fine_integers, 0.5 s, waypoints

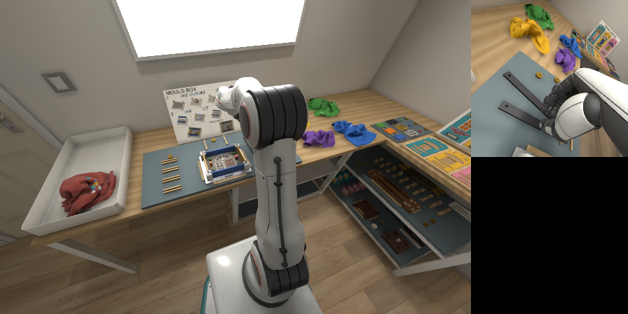R 613 -181 86, -4 0 -100, -5 -100 0, 11, tips 21 50 177, 34 83 178, 9 83 178, -14 57 94, -30 55 85. Base. Camera 16 129 669, 64 -23 -74, -34 -94 0
61318,-18072,8561,31364,-811,-598,1126,2128,5014,17669,3387,8256,17849,876,8286,17774,-1372,5689,9390,-3011,5533,8468,0,0,0

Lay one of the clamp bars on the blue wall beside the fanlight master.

61457,-18168,4671,31365,-677,-631,1089,2128,5091,17615,3383,8229,17796,878,8279,17776,-1372,5683,9379,-2987,5559,8425,23,11,2
